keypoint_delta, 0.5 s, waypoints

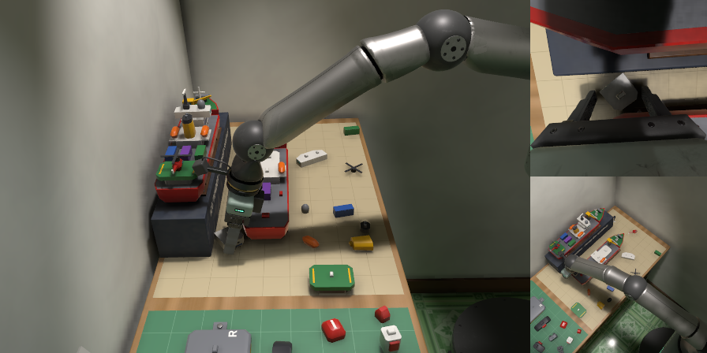R -105 627 739, -27 96 0, 1 0 100, 77. Camera 649, -3 55 83, 100 6 0

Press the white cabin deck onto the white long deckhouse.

R499506501499499500499499500
